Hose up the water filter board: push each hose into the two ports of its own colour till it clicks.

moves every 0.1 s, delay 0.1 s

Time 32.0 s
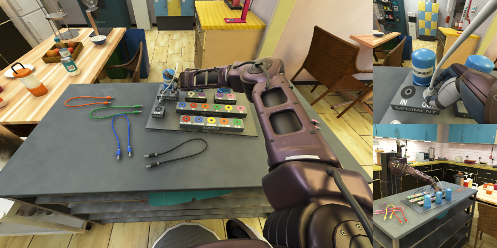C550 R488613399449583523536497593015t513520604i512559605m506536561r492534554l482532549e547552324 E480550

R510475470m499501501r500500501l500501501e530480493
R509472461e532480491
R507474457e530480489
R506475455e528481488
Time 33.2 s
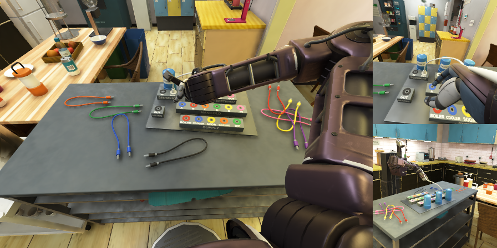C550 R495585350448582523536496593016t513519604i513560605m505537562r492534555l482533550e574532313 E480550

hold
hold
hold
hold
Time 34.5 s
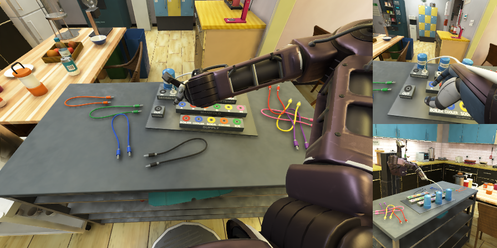C550 R495584347449583523536497593016t513519604i513560605m505537562r492534555l482533550e574532312 E480550

B501505497
B501506496
B501507494
B501508493
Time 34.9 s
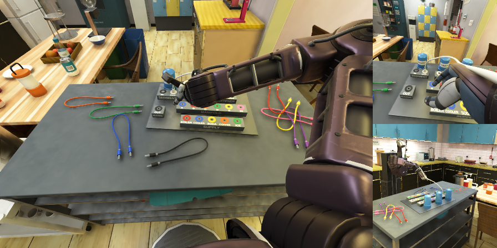C550 R495584347449583523536497593016t513519604i513560605m505537562r492534555l482533550e574531312 E480550

B502509493
B502510493
B501510493
B501510493
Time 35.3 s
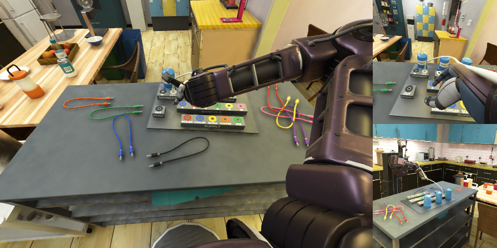C550 R495584347449583523536497593016t513519604i513560605m505537562r492534555l482533550e574531312 E480550

B502510492
B502510492
B501509493
B501508494
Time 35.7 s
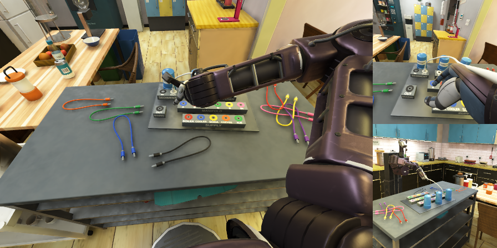C550 R495584347449583523536497593016t513519604i513560605m505537562r492534555l482533550e574532312 E480550

B501507495
B501506495
B501505496
hold
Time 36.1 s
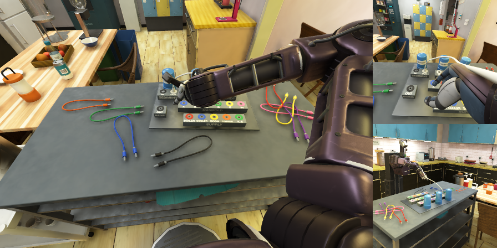C550 R495584347449583523536497593016t513519604i513560605m505537562r492534555l482533550e574532312 E480550

B500502499
hold
B500501499
B501502498
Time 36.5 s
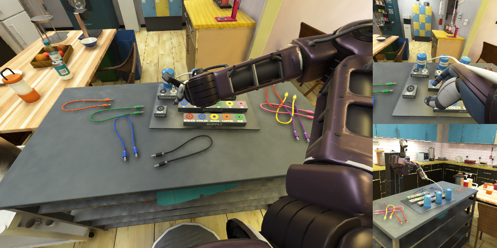C550 R495584347449583523536497593016t513519604i513560605m505537562r492534555l482533550e574532312 E480550

B501504497
B501506496
B501507495
B501508493
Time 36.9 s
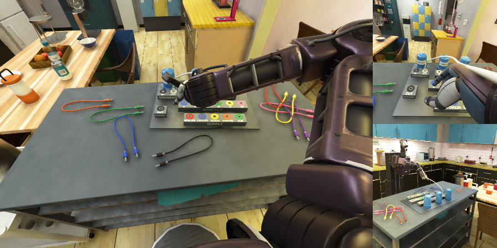C550 R495584347449583523536497593016t513519604i513560605m505537562r492534555l482533550e574531312 E480550

B501509493
B501510493
B502510493
B502510492
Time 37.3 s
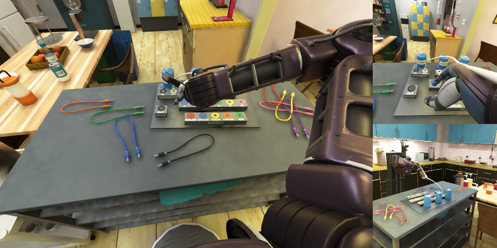C550 R495584347449583523536497593016t513519604i513560605m505537562r492534555l482533550e574531312 E480550

B502510492
B501510493
B501509493
B501509493
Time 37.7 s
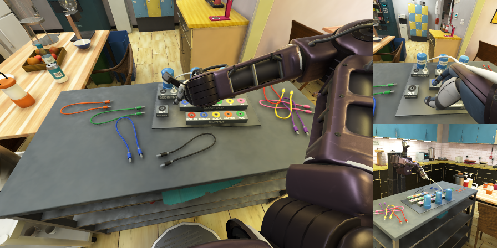C550 R495584347449583523536497593016t513519604i513560605m505537562r492534555l482533550e574531312 E480550

B502508494
B501507495
B501505496
B501504497
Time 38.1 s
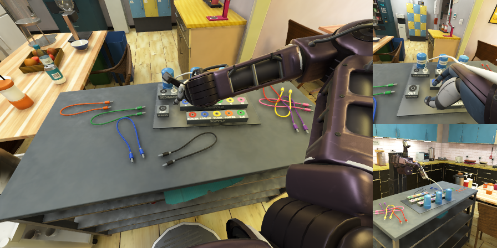C550 R495584347449583523536497593016t513519604i513560605m505537562r492534555l482533550e574532312 E480550

hold
hold
B500501499
B500502498
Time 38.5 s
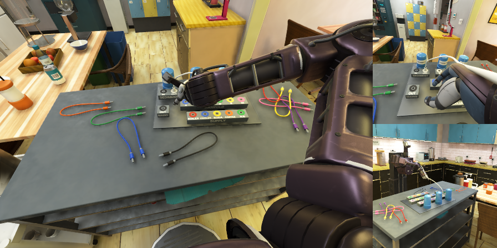C550 R495584347449583523536497593016t513519604i513560605m505537562r492534555l482533550e574532312 E480550

B500504497
B501505496
B501506495
B501507495
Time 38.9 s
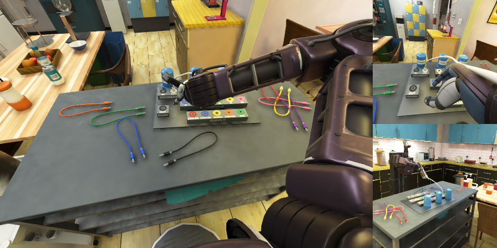C550 R495584347449583523536497593016t513519604i513560605m505537562r492534555l482533550e574531312 E480550

B501509494
B502510493
B502510492
B501510492
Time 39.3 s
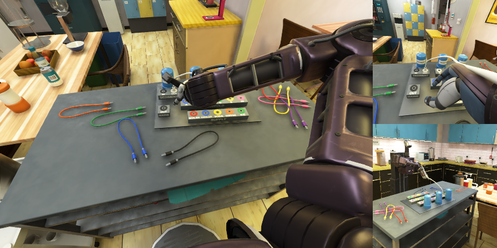C550 R495584347449583523536497593016t513519604i513560605m505537562r492534555l482533550e574532312 E480550

B501510493
R500499498 B502510493
B502509493
B501509493
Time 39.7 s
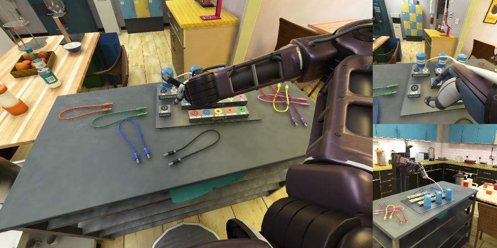C550 R495584347449583523536497593016t513519604i513560605m505537562r492534555l482533550e574532312 E480550

B501508494
B501507494
B501506495
B501505497
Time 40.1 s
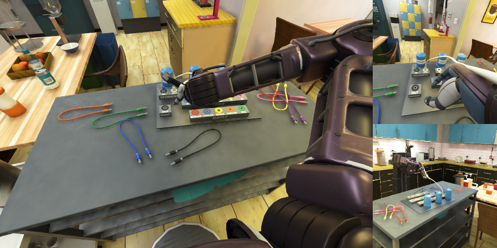C550 R495584347449583523536497593016t513519604i513560605m505537562r492534555l482533550e574532312 E480550

B501503498
hold
hold
B500501499
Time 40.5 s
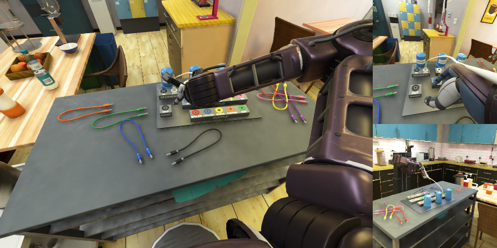C550 R495584347449583523536497593016t513519604i513560605m505537562r492534555l482533550e574532312 E480550

B500503498
B500505496
B501506495
B501507495
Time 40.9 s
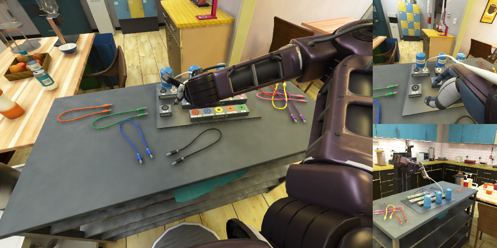C550 R495584347449583523536497593016t513519604i513560605m505537562r492534555l482533550e574531312 E480550

B501508494
B502509493
B502510493
B502510493
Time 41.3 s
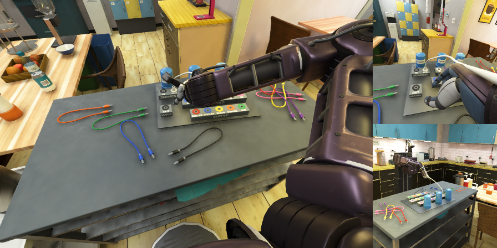C550 R495584347449583523536497593016t513519604i513560605m505537562r492534555l482533550e574531312 E480550

B501510492
B501510492
B501510493
B502510493
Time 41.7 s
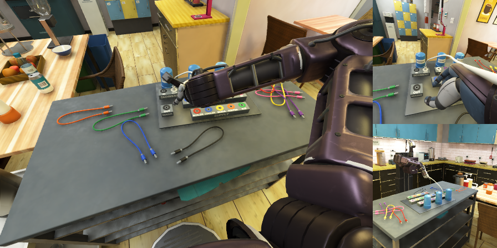C550 R495584347449583523536497593016t513519604i513560605m505537562r492534555l482533550e574531312 E480550

B502509493
B501507494
B501506496
B501505496
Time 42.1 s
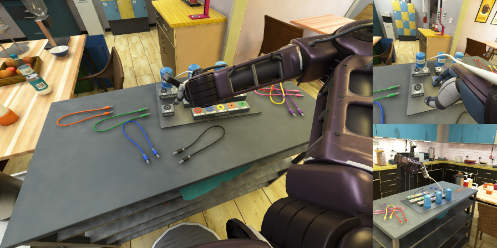C550 R495584347449583523536497593016t513519604i513560605m505537562r492534555l482533550e575531312 E480550

B501504497
hold
B500501499
B500502498
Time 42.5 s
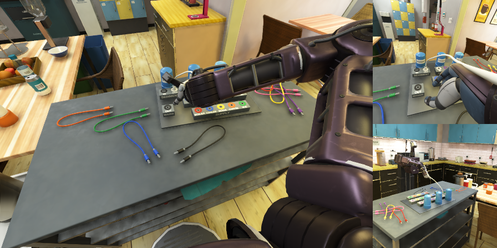C550 R495584347449583523536497593016t513519604i513560605m505537562r492534555l482533550e574532312 E480550

B501505496
B501507495
B501507495
hold
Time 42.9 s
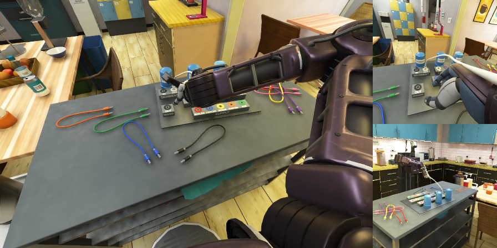C550 R495584347449583523536497593016t513519604i513560605m505537562r492534555l482533550e574531312 E480550

hold
hold
hold
hold
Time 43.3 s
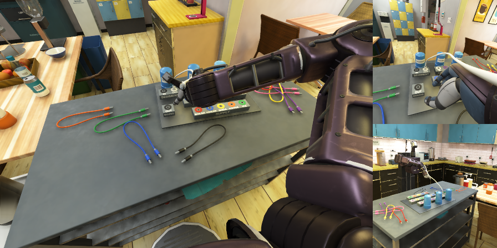C550 R495584347449583523536497593016t513519604i513560605m505537562r492534555l482533550e574532312 E480550

hold
hold
hold
R499501501501497497500
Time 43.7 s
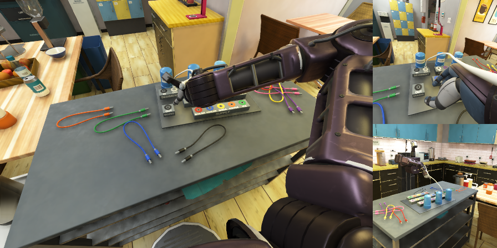C550 R495584347449583523536497593016t513519604i513560605m505537562r492534555l482533550e574531312 E480550

R498503502502493493500
R496505504504490490500
R495507506505488489500
R495509508506487489500
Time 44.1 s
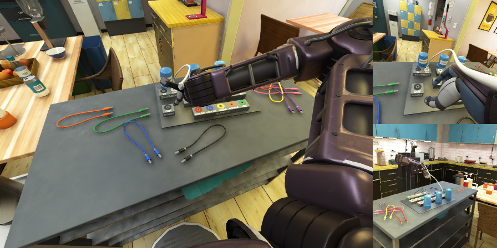C550 R494586349457588521523488597016t513519604i513560605m505537562r492534555l482533550e572531313 E480550

R495511508507486489500
R495512509507486489500
R494513510508487489500
R494513510509487489500e496511505
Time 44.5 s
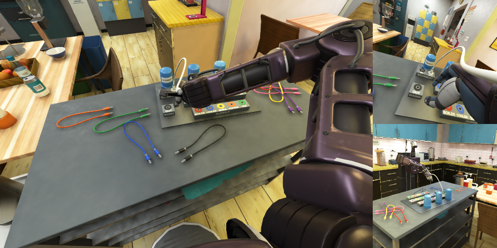C550 R493591353467592521503478598016t513519604i513560605m505537562r492534555l482533550e571532314 E480550

R494513509509487490500e499516505
R495511508509487490500e501517504
R495509506509487491500
R496507505510487492500
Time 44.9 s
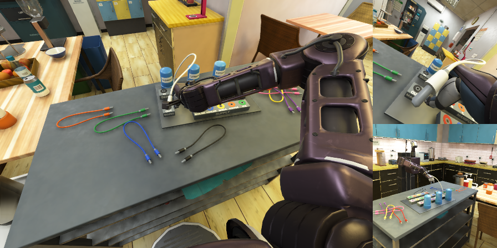C550 R491596357476593528480467592016t513519604i513560605m505537562r492534555l482533550e569538316 E480550

R496506503511486492500e505509500
R498505502511487492500e508513499
R499504501511487493500
R498505500512487494500
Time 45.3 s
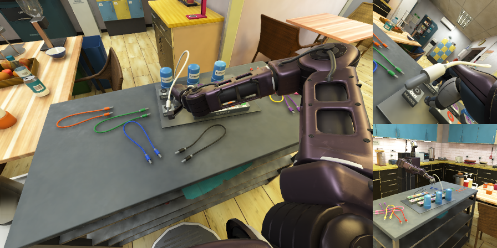C550 R490599360481591538459458581016t513519604i513560605m505537562r492534555l482533550e570542317 E480550

R498507501512487494500
R498512502510489495500
R498514503508491496500
R498514503505495498500
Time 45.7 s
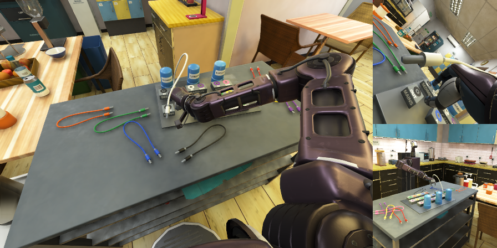C550 R490603361481585548442450564016t513519604i513560605m505537562r492534555l482533550e572546316 E480550

R498512502
R498506501
hold
R499500499
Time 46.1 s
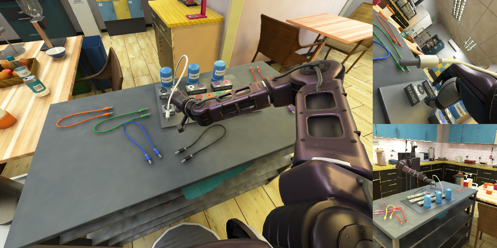C550 R489607362480584550439449561016t513519604i513560605m505537562r492534555l482533550e572550317 E480550

hold
hold
hold
R506498499
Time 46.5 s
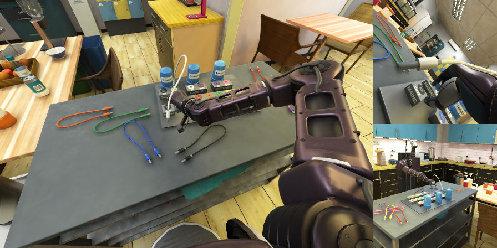C550 R489607362480584550439449561016t513519604i513560605m505537562r492534555l482533550e571550317 E480550

R513498499
R520498499
R525498500
R527498500
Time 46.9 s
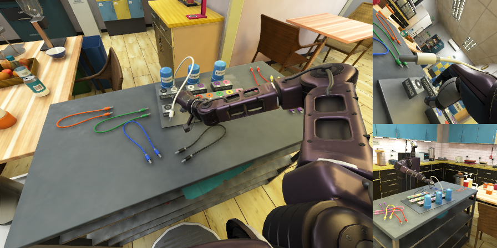C550 R496607362480584550440449561016t513519604i513560605m505537562r492534555l482533550e576551314 E480550

R526498500
R526498500
R525498500
R522498500
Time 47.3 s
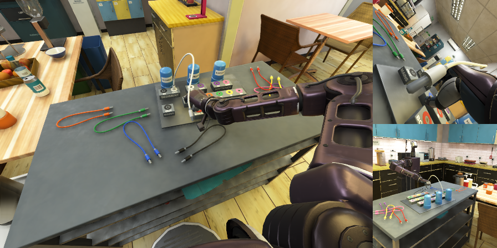C550 R508606363480584550440449561016t513519604i513560605m505537562r492534555l482533550e589552305 E480550

R516498500
R509499500
hold
hold
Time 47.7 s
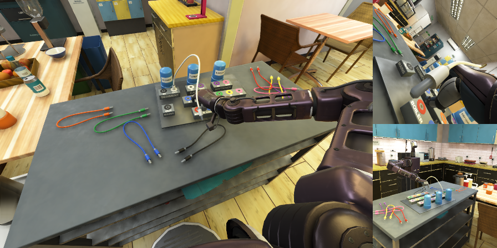C550 R513606363480584550439449561016t513519604i513560605m505537562r492534555l482533550e592552302 E480550

hold
hold
hold
hold
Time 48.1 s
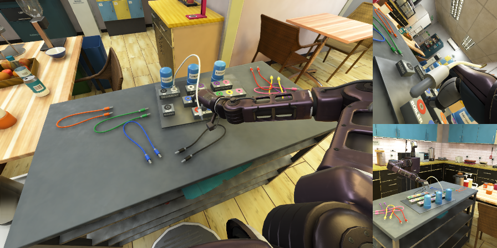C550 R513606363480584550439449561016t513519604i513560605m505537562r492534555l482533550e592552302 E480550

hold
R501499493500495500500
R503499487500490500500e514506486
R505499481500485500500
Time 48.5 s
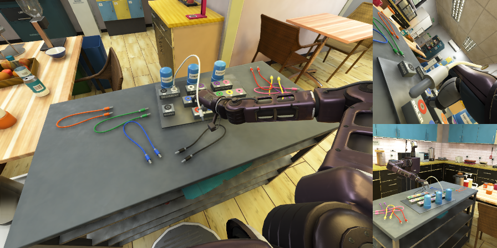C550 R514605361478584549437449558016t513519604i513560605m505537562r492534555l482533550e593552301 E480550

R506500477500482500500
R507499476500481500500
R506499476500481500500
R506499477500481500500
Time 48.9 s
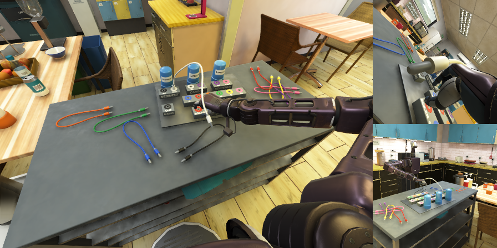C550 R516605352466584542424449540016t513519604i513560605m505537562r492534555l482533550e600554293 E480550

R506500477500481500500
R506500477500480500500
R506500477499481500500
R506499477499481500500
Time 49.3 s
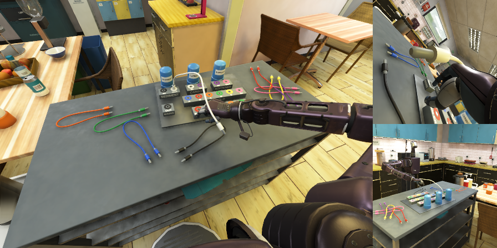C550 R518605342456584531416449517016t513519604i513560605m505537562r492534555l482533550e604555287 E480550

R506499478500481500500
R504500480500484500500
R503500485500488500500
R501499491499493500500
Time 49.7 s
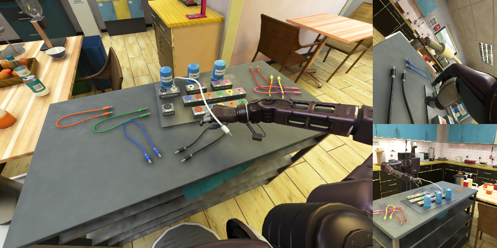C550 R520605333450584520414449496016t513519604i513560605m505537562r492534555l482533550e605555284 E480550

hold
R499500499500499500500
hold
hold
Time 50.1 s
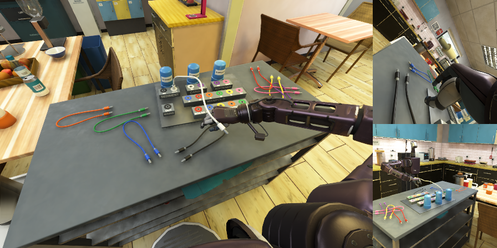C550 R521605331449584517414449492016t513519604i513560605m505537562r492534555l482533550e605555284 E480550

Ri500499500
hold
R499500500500499498500
R500500501500496495500
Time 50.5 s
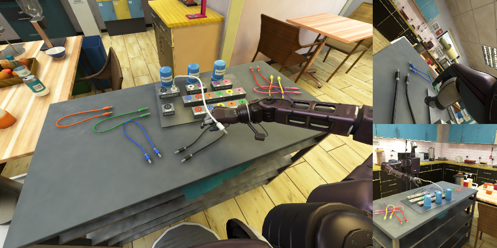C550 R521605331449584517414449492016t513519604i513559605m505537562r492534555l482533550e605555284 E480550

R500501503500492491500
R499502504500489488500
R499503504501487487500
R500503504502487486500
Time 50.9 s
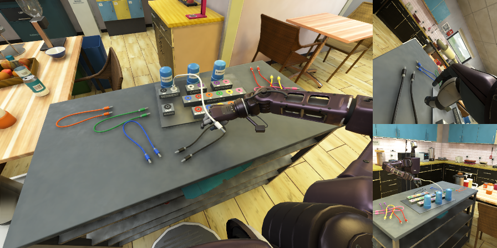C550 R521606333459591511410461481016t513519604i513559605m505537562r492534555l482533550e603553289 E480550

R500502504503487486500
R500502503503487486500e486493517
R500502503503487487500
R500503503504487487500
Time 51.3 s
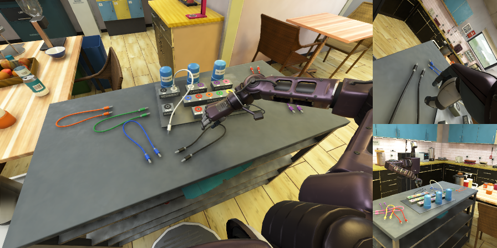C550 R522607334478597508410483460016t513519604i513559605m505537562r492534555l482533550e595548298 E480550

R499503503505487487500
R499503502506487487500
R500503502506487487500
R500503503507487488500
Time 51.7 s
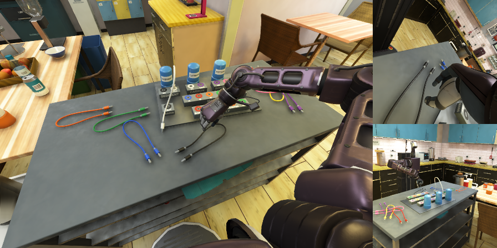C550 R523608336493599512417501445016t513519604i513559605m505537562r492534555l482533550e591545303 E480550

R500503502507488489500e491498508
R500502501505490491500
R500501501504493494500
hold
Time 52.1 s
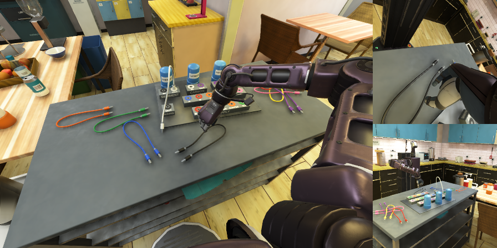C550 R524610337505598520428517433016t513519604i513559605m505537562r492534555l482533550e586544307 E480550

hold
hold
hold
hold
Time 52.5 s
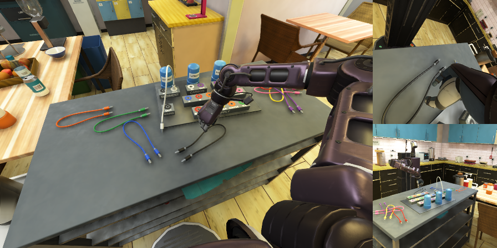C550 R524610338506598521429519432016t513519604i513559605m505537562r492534555l482533550e585543307 E480550

hold
hold
hold
hold
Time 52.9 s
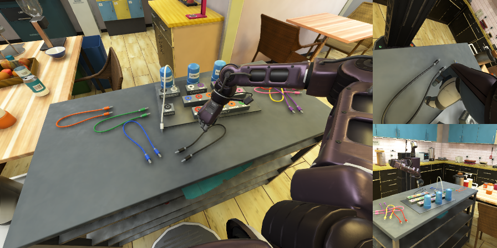C550 R524610338506598521429519432016t513519604i513559605m505537562r492534555l482533550e585543307 E480550

hold
hold
hold
R491495501498504500500
